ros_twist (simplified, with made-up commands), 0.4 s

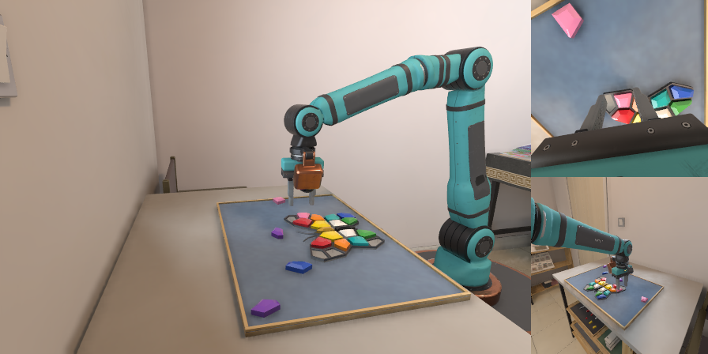R 723 5 58, -1 0 -100, -97 24 1, 47. Camera 1084 787 355, -30 -92 -26, -95 31 0

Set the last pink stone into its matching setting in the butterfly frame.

twist: {linear: {x: 0.036, y: -0.146, z: 0.003}, angular: {x: 0.00, y: 0.00, z: -1.56}}
gripper: {position: 0.047}
